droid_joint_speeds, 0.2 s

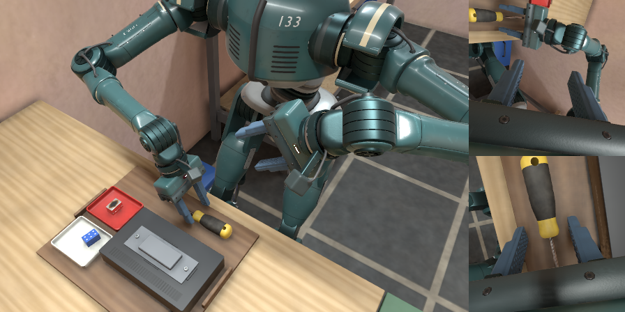R joints 65 29 -84 106 -106 67 -15, 393 8 47, -1 39 -92, 100 1 0, 50. L joints 84 68 -66 115 -50 69 46, 390 150 323, 1 -78 -62, -1 -62 78, 56. Torso joints 388. Base. Camera 781 375 773, -58 -39 -72, -56 83 0

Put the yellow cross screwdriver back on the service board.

[0.32, 0.16, 0.26, 0.29, 0.38, 0.33, 0.10, 0.54, 0.00, 0.00, 0.00, 0.00, 0.00, 0.00, 0.00, 0.49, 0.000, 0.000, 0.000, 0.00]
